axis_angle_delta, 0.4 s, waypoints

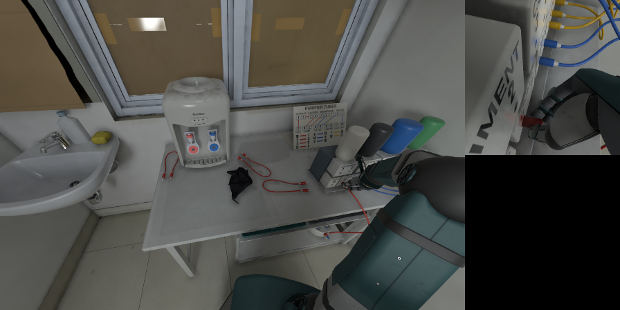R 580 -250 794, 38 40 -84, 20 -92 -35, 7, tips 14 38 124, 22 61 126, 4 59 126. Base. Camera 22 189 1397, 73 15 -66, 20 -98 0

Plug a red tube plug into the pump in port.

position: -0.2 -0.1 0.1; rotation: -1.00 0.01 -0.04 0.1; gripper: 0.0; thumb: 0.4 2.5 -1.1; index: -0.2 -1.9 -0.8; middle: 0.1 -1.0 -0.5
base: 0.0 0.0 0.1
